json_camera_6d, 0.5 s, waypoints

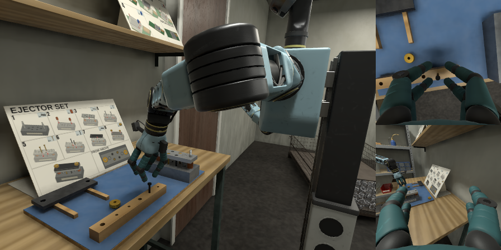R 105 -170 1175, -83 15 -54, -56 -22 80, 112, tips 19 -66 131, 19 66 131, -19 66 131, -19 -66 131. L -122 138 630, -25 90 36, 63 -13 77, 22, tips 19 19 131, 19 -19 131, -19 -19 131, -19 19 131. Base. Camera 1226, 4 -98 -20
{"right": {"position": [0.105, -0.170, 1.175], "rotation": [0.000, -0.965, -0.262, -0.563, -0.216, 0.798], "gripper": 0.112, "thumb": [0.019, -0.066, 0.131], "index": [0.019, 0.066, 0.131], "middle": [-0.019, 0.066, 0.131], "ring": [-0.019, -0.066, 0.131]}, "left": {"position": [-0.122, 0.138, 0.630], "rotation": [-0.738, -0.421, 0.527, 0.625, -0.133, 0.769], "gripper": 0.022, "thumb": [0.019, 0.019, 0.131], "index": [0.019, -0.019, 0.131], "middle": [-0.019, -0.019, 0.131], "ring": [-0.019, 0.019, 0.131]}, "base": [0.000, 0.000, 0.000]}

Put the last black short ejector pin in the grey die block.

{"right": {"position": [0.106, -0.170, 1.175], "rotation": [0.000, -0.965, -0.263, -0.562, -0.217, 0.798], "gripper": 0.112, "thumb": [0.019, -0.066, 0.131], "index": [0.019, 0.066, 0.131], "middle": [-0.019, 0.066, 0.131], "ring": [-0.019, -0.066, 0.131]}, "left": {"position": [-0.124, 0.152, 0.633], "rotation": [-0.738, -0.421, 0.527, 0.625, -0.133, 0.769], "gripper": 0.015, "thumb": [0.019, 0.014, 0.131], "index": [0.019, -0.014, 0.131], "middle": [-0.019, -0.014, 0.131], "ring": [-0.019, 0.014, 0.131]}, "base": [0.000, 0.000, 0.000]}
